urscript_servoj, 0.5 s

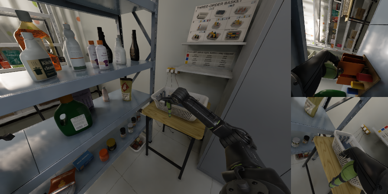R joints 37 61 -17 106 38 -87 42, 518 -450 882, 10 -10 -99, 89 -43 13, 96, tips 15 -10 124, 21 99 126, 4 103 125, -13 104 121, -28 103 103. L joints 60 23 -9 52 -26 -57 4, 701 539 898, 10 71 -69, -91 -22 -35, 0, tips 15 -41 124, 24 -53 125, 7 -55 126, -9 -40 59, -21 -39 54. Torso joints 292. Base. Head -29 29. Camera 103 -44 1288, 77 -42 -48, -48 -88 0
servoj([0.6398, 1.0671, -0.2951, 1.8497, 0.6585, -1.5223, 0.7361]) # right
rq_move(0) # right
set_thumb([0.015, -0.010, 0.124]) # right
set_index([0.021, 0.099, 0.126]) # right
set_middle([0.004, 0.103, 0.125]) # right
set_ring([-0.013, 0.104, 0.121]) # right
set_little([-0.028, 0.103, 0.103]) # right
servoj([1.0411, 0.4019, -0.1503, 0.9058, -0.4567, -0.9919, 0.0742]) # left
rq_move(255) # left
set_thumb([0.015, -0.041, 0.124]) # left
set_index([0.024, -0.053, 0.125]) # left
set_middle([0.007, -0.055, 0.126]) # left
set_ring([-0.009, -0.040, 0.059]) # left
set_little([-0.021, -0.039, 0.054]) # left
set_torso([0.292])
set_base([0.000, 0.000, 0.0000])
set_head([-0.4990, 0.4979])

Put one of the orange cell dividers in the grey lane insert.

set_index([0.021, 0.104, 0.125]) # right
set_middle([0.004, 0.104, 0.126]) # right
servoj([0.8974, 0.4062, -0.1384, 1.2334, -0.5106, -1.0850, 0.1200]) # left
rq_move(254) # left
set_thumb([0.017, -0.061, 0.117]) # left
set_index([0.022, -0.044, 0.121]) # left
set_middle([0.005, -0.043, 0.121]) # left
set_ring([-0.010, -0.041, 0.057]) # left
set_little([-0.021, -0.041, 0.051]) # left
set_base([0.000, 0.000, 0.0001])
